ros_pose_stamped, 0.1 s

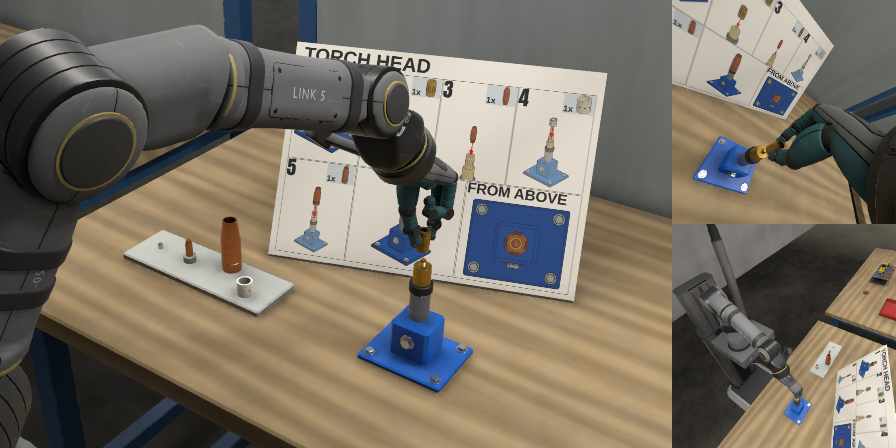R 553 -125 173, 0 0 -100, 97 -25 0, 3, tips 13 28 105, 13 50 106, 6 37 55. Base. Camera -166 -500 660, 71 49 -51, 57 -82 2
pose: {position: {x: 0.5528, y: -0.1252, z: 0.1733}, orientation: {x: 0.789, y: 0.614, z: 0.000, w: 0.001}}
gripper: {position: 0.0030}
thumb: {thumb_x: 0.0129, thumb_y: 0.0281, thumb_z: 0.1047}
index: {index_x: 0.0129, index_y: 0.0504, index_z: 0.1061}
middle: {middle_x: 0.0055, middle_y: 0.0370, middle_z: 0.0547}
base: {forward: 0.0000, left: 0.0000, turn_left: 0.000}

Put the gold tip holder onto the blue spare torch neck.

pose: {position: {x: 0.5536, y: -0.1252, z: 0.1684}, orientation: {x: 0.789, y: 0.614, z: 0.000, w: 0.003}}
gripper: {position: 0.0000}
thumb: {thumb_x: 0.0130, thumb_y: 0.0360, thumb_z: 0.1026}
index: {index_x: 0.0139, index_y: 0.0425, index_z: 0.1038}
middle: {middle_x: 0.0055, middle_y: 0.0369, middle_z: 0.0545}
base: {forward: 0.0001, left: -0.0001, turn_left: 0.000}
